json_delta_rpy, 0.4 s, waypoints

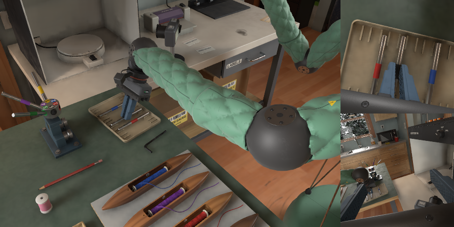R 642 -461 322, 93 36 -7, 36 -93 2, 110. L 931 -70 20, 31 27 -91, 66 -75 0, 9. Camera 807 681 643, -2 -77 -64, -100 2 0

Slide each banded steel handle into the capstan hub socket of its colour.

{"right": {"position": {"x": 0.0, "y": 0.1, "z": 0.1}, "rotation": {"roll": -0.1, "pitch": 0.0, "yaw": 0.0}}, "left": {"position": {"x": 26.8, "y": 44.8, "z": 69.1}, "rotation": {"roll": 4.8, "pitch": 2.3, "yaw": -21.2}, "grip": 0.00}}
